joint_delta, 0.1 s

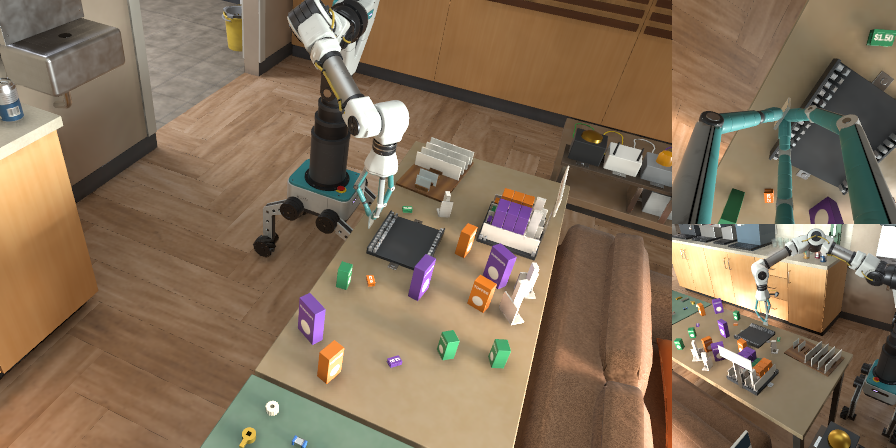R joints -10 118 -24 65 -44 67 143, 442 -718 860, -1 0 -100, 100 2 -1, 0, tips 0 -8 199, 4 4 199, -4 4 199. Torso joints 237. Base. Camera 782 -1876 1781, -28 73 -63, 91 42 8

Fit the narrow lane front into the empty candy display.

R366539593425545539496508t500513495i484489492m516489492 B500500500
